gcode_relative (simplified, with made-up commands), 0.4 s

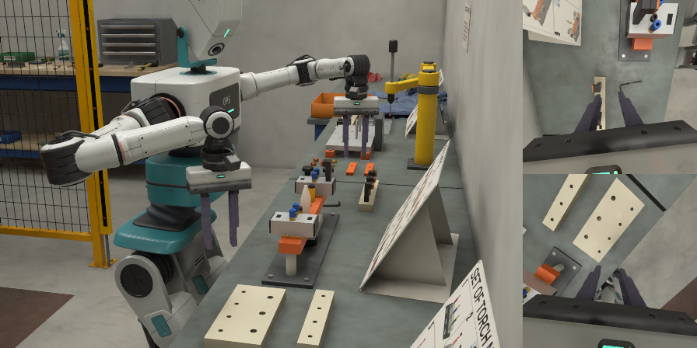R 284 -387 136, 0 0 -100, -82 -57 0, 43. L 444 283 179, 0 0 -100, -97 -24 0, 41. Base. Camera 774 -1536 649, -31 91 -28, 95 32 -1

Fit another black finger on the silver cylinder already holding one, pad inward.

T2 G91 G1 X12.8 Y55.2 Z-18.7 A-0.3 B0.3 C32.4 S40.8
